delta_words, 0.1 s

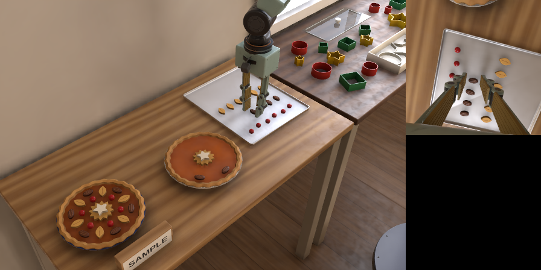R 169 962 1210, 1 100 0, -74 0 68, 43. Camera 998, 0 67 74, 100 1 0

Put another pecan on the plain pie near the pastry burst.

R down 5 tipaway 0
